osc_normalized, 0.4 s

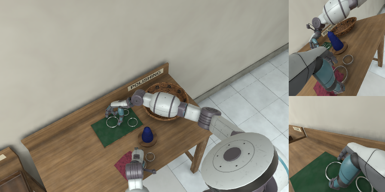R 884 43 31, -16 56 -81, 96 28 1, 54, tips 21 7 153, 22 108 154, 8 54 93. L 526 97 44, 3 -3 -100, -81 58 -4, 83, tips 22 -6 154, 30 -109 155, 5 -110 155. Base. Camera -5 421 1619, 46 -34 -82, -63 -78 -4

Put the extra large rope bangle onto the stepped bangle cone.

[-0.005, 0.012, -0.057, 0.000, 0.000, 0.000, 0.10, 0.000, 0.000, 0.000, 0.000, 0.000, 0.000, 0.000, 0.000, 0.000, -0.003, -0.018, -0.147, 0.031, 0.022, -0.001, -0.40, 0.000, 0.000, 0.000, 0.000, 0.000, 0.000, 0.000, 0.000, 0.000, 0.000, 0.000, 0.000]
